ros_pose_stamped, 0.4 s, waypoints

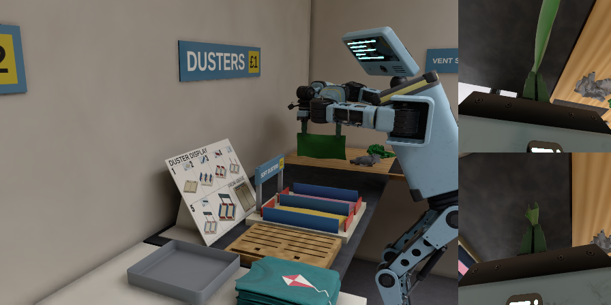R 552 -127 208, 0 0 -100, -1 -100 0, 2. L 379 -129 209, 0 0 -100, 1 -100 0, 2. Base. Camera -52 1826 551, 46 -86 -21, -88 -47 -1
right_pose: {position: {x: 0.5521, y: -0.1269, z: 0.2082}, orientation: {x: -1.000, y: 0.003, z: -0.001, w: 0.001}}
right_gripper: {position: 0.0022}
left_pose: {position: {x: 0.3786, y: -0.1291, z: 0.2091}, orientation: {x: -1.000, y: -0.007, z: 0.000, w: 0.000}}
left_gripper: {position: 0.0022}
base: {forward: 0.0000, left: 0.0000, turn_left: 0.000}

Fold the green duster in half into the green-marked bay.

right_pose: {position: {x: 0.5496, y: -0.1263, z: 0.2108}, orientation: {x: -1.000, y: 0.003, z: -0.001, w: 0.001}}
right_gripper: {position: 0.0000}
left_pose: {position: {x: 0.3756, y: -0.1296, z: 0.2120}, orientation: {x: -1.000, y: -0.007, z: 0.001, w: 0.001}}
left_gripper: {position: 0.0000}
base: {forward: -0.0001, left: 0.0002, turn_left: 0.000}
